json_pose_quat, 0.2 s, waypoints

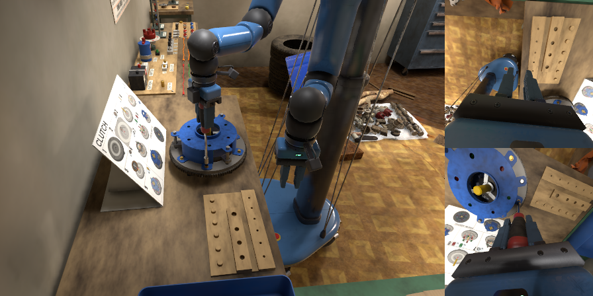R 426 257 257, 0 0 -100, -51 86 0, 30. L 223 472 202, 1 2 -100, 99 -14 1, 24. Base. Camera 458 990 742, -9 -78 -63, -99 10 1
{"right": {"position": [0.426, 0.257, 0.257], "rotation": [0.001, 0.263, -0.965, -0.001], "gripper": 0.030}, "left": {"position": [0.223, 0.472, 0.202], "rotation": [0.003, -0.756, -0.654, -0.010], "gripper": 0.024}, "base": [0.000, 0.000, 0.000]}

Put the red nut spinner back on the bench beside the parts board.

{"right": {"position": [0.425, 0.256, 0.260], "gripper": 0.000}}
